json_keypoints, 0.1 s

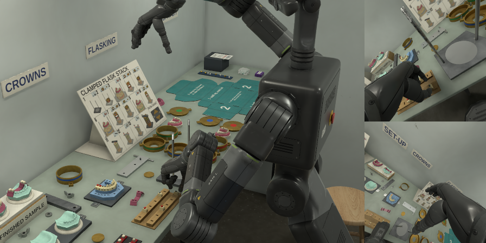R 431 73 510, 0 0 -100, 100 0 0, 96, tips 15 -12 123, 21 106 124, 4 106 125, -13 107 122, -28 104 102. L 343 91 46, 0 0 -100, -100 1 0, 11, tips 15 -29 124, 15 -66 125, 7 -43 74, -10 -40 66, -21 -39 59. Base. Camera -288 1313 944, 40 -81 -43, -90 -44 0
{"right": {"points": [431.2, 73.9, 630.5, 373.0, 73.4, 510.5, 489.0, 73.2, 510.4], "thumb": [14.9, -12.0, 123.1], "index": [21.1, 105.6, 124.2], "middle": [3.9, 106.3, 125.3], "ring": [-12.6, 106.7, 121.6], "little": [-28.2, 104.3, 102.2]}, "left": {"points": [343.1, 90.7, 166.0, 327.5, 90.8, 46.0, 358.4, 90.4, 45.9], "thumb": [15.2, -28.6, 124.2], "index": [15.4, -65.6, 125.4], "middle": [6.6, -43.2, 74.2], "ring": [-9.8, -40.4, 65.9], "little": [-21.5, -39.4, 59.2]}, "base": [0.0, 0.0, 0.000]}

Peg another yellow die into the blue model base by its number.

{"right": {"points": [431.2, 74.1, 630.5, 373.0, 73.5, 510.6, 489.0, 73.4, 510.4]}, "left": {"points": [342.7, 90.1, 150.0, 328.1, 90.4, 29.9, 358.5, 89.9, 30.1], "thumb": [15.1, -28.9, 124.2], "index": [15.2, -65.4, 125.3], "middle": [6.6, -43.3, 74.0], "ring": [-9.8, -40.4, 65.8], "little": [-21.0, -39.5, 59.3]}, "base": [-0.1, 0.0, 0.000]}
